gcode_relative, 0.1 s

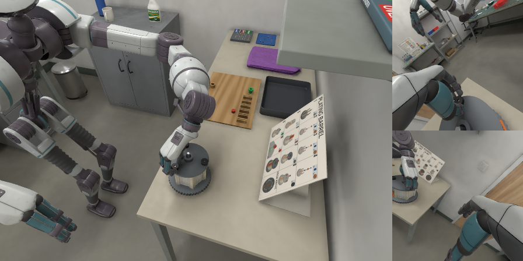R 516 -497 339, 0 0 -100, 100 0 0, 119, tips 21 -14 152, 30 130 154, 6 130 155. L 704 -159 155, 0 -1 -100, 39 92 -1, 21, tips 22 -36 153, 35 -77 154, 9 -77 154. Base. Camera 915 -585 844, -20 65 -73, 96 27 -2

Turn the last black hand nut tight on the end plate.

T2 G91 G1 X0.7 Y0.2 Z5.6 A-0.2 B-0.4 C7.2 S20.2
T2 M100 (thumb) 0.9 0.2 -0.7
T2 M100 (index) 0.1 -1.2 0.1
T2 M100 (middle) 0.0 -1.1 0.2
